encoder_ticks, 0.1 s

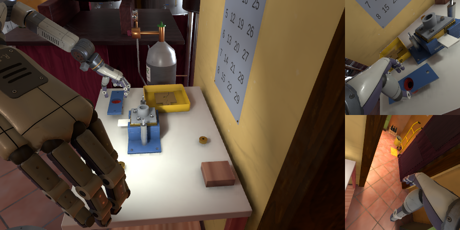R joints 97 13 -57 79 55 -106 52, 623 -35 399, 0 0 -100, 100 0 0, 96, tips 15 -12 123, 21 106 124, 4 106 125, -13 107 122, -28 104 102. L joints 72 135 -104 121 66 -24 30, 217 609 73, 2 1 -100, -88 -48 -2, 66, tips 15 -6 124, 24 -88 126, 6 -87 125, -10 -40 66, -21 -40 59. Torso joints 639. Base. Camera 785 -161 598, -30 77 -56, 92 38 3
3150,2197,1397,2944,2674,846,2640,96,15,-12,123,21,106,124,4,106,125,-13,107,122,-28,104,102,2865,3585,862,3426,2798,1774,2392,66,15,-6,124,24,-88,126,6,-87,125,-10,-40,66,-21,-40,59,639,0,0,2048

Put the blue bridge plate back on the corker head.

3150,2197,1397,2944,2674,846,2640,96,15,-12,123,21,106,124,4,106,125,-13,107,122,-28,104,102,2870,3582,828,3409,2787,1804,2384,66,15,-6,124,24,-88,126,6,-87,125,-10,-40,66,-21,-40,59,639,0,0,2048
